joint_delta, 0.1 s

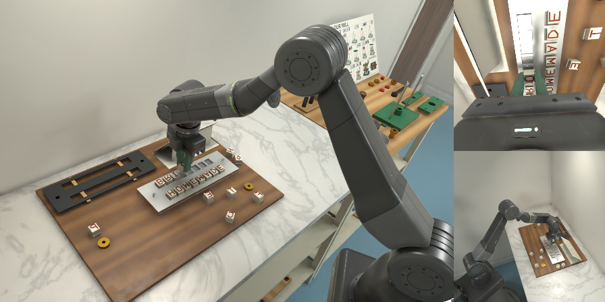R joints 12 55 66 0 59 -76, 644 -187 892, 0 0 -100, -90 43 0, 21. Torso joints 478. Base. Camera 353 530 1588, 18 -76 -63, -93 -34 14

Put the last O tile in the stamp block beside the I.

R500503495503502511479 B500500500
